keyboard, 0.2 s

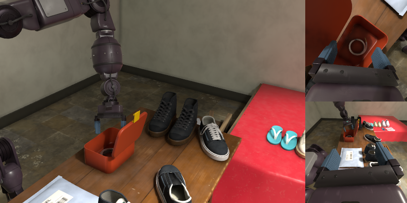R -371 409 507, 53 15 83, 84 -22 -49, 94. L -139 653 1035, 5 86 -51, -99 11 9, 94. Camera 1262, 2 44 90, 100 -5 0

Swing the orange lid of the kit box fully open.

L> a1 f4 s1 i2 e4
